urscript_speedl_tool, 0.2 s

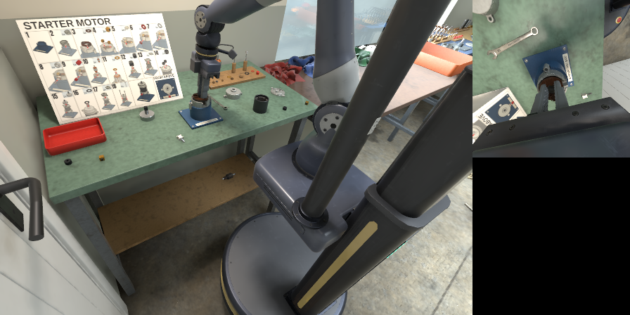R -79 408 739, -10 99 -7, 55 0 -84, 15. Base. Camera 1353, 6 69 72, 100 -9 0

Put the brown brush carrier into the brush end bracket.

speedl(in_tool([0.005, 0.000, 0.022, -0.01, -0.04, 0.05]), a=5)
rq_move(233)
set_base([0.000, 0.000, 0.00])
